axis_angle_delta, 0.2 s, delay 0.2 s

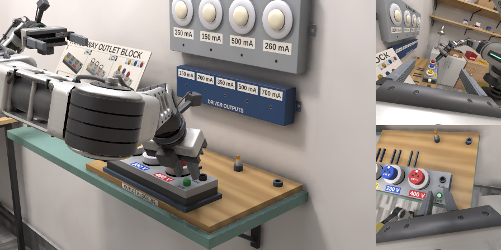R 397 -279 93, 51 24 -82, 42 -91 0, 26. L 386 207 294, 8 -99 -7, -100 -8 1, 110. Camera -225 -1053 506, 60 74 -30, 78 -63 0

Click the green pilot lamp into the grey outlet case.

right position: 0.1 0.1 0.7; rotation: -0.03 0.03 1.00 0.7
left position: 0.0 0.0 0.0; rotation: -0.03 0.07 1.00 0.2
